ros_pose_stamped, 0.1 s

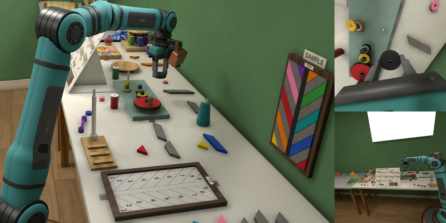R 757 239 116, 0 0 -100, 98 20 0, 52. Base. Camera -262 -1081 690, 58 71 -41, 79 -60 8
pose: {position: {x: 0.7573, y: 0.2385, z: 0.1160}, orientation: {x: 0.633, y: 0.774, z: -0.002, w: 0.000}}
gripper: {position: 0.0521}
base: {forward: 0.0000, left: 0.0000, turn_left: 0.000}

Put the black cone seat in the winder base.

pose: {position: {x: 0.7343, y: 0.3058, z: 0.1197}, orientation: {x: 0.610, y: 0.792, z: -0.001, w: -0.001}}
gripper: {position: 0.0422}
base: {forward: 0.0000, left: -0.0001, turn_left: 0.000}
